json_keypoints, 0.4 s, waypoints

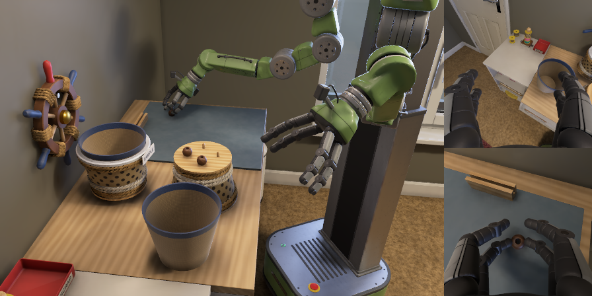R 547 -482 848, 65 -9 -75, -13 -99 0, 22, tips 19 -20 145, 18 18 144, -18 18 144, -18 -18 144. L 560 470 1176, 79 0 -62, 0 -100 0, 126, tips 18 74 147, 18 -74 147, -18 -74 147, -18 74 147. Base. Camera 933 1034 1613, -32 -79 -53, -93 37 2
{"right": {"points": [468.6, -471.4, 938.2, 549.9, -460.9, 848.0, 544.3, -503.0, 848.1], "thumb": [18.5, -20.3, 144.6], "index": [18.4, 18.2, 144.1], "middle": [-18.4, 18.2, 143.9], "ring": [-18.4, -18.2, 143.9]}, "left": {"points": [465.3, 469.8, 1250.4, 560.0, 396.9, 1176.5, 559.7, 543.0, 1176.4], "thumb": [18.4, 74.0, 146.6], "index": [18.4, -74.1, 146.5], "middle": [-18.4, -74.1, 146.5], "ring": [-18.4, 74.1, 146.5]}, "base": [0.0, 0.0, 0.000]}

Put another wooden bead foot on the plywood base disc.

{"right": {"points": [468.1, -471.4, 932.2, 550.4, -454.7, 842.0, 543.0, -509.8, 842.2], "thumb": [18.5, -25.8, 146.8], "index": [18.4, 26.4, 147.1], "middle": [-18.4, 26.5, 146.8], "ring": [-18.4, -26.6, 146.9]}, "left": {"points": [465.2, 470.0, 1250.5, 559.9, 396.9, 1176.7, 559.5, 543.0, 1176.2]}}
